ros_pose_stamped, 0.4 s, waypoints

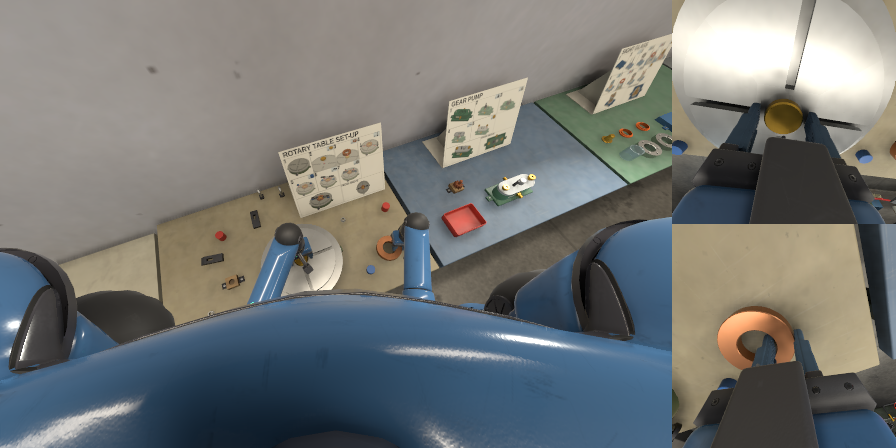R 385 -276 22, 0 0 -100, 0 -100 0, 29. L 337 118 84, 0 -1 -100, 34 -94 1, 65. Base. Camera 91 -3 899, 42 -2 -91, -5 -100 0
right_pose: {position: {x: 0.3849, y: -0.2758, z: 0.0219}, orientation: {x: 1.000, y: 0.001, z: 0.001, w: 0.000}}
right_gripper: {position: 0.0289}
left_pose: {position: {x: 0.3368, y: 0.1178, z: 0.0837}, orientation: {x: 0.985, y: 0.171, z: -0.001, w: 0.004}}
left_gripper: {position: 0.0652}
base: {forward: 0.0000, left: 0.0000, turn_left: 0.000}

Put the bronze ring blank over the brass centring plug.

right_pose: {position: {x: 0.3851, y: -0.2738, z: 0.0406}, orientation: {x: 1.000, y: 0.000, z: 0.001, w: 0.000}}
right_gripper: {position: 0.0000}
left_pose: {position: {x: 0.3369, y: 0.1208, z: 0.0993}, orientation: {x: 0.985, y: 0.171, z: -0.002, w: 0.003}}
base: {forward: 0.0002, left: -0.0001, turn_left: 0.000}
